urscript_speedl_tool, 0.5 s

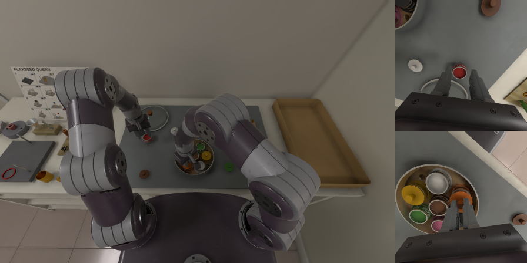R -52 704 311, -1 100 0, -71 0 -70, 13. L -267 656 439, 0 100 1, -95 0 -30, 38. Base. Head 0 55. Camera 791, 0 82 57, 100 0 0

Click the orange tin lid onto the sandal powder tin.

speedl(in_tool([0.000, 0.001, 0.023, 0.00, 0.00, 0.00]), a=5) # right
rq_move(255) # right
speedl(in_tool([0.000, 0.000, 0.000, 0.00, 0.00, 0.00]), a=5) # left
rq_move(151) # left
set_base([0.000, 0.000, 0.000])
set_head([0.00, 0.00])
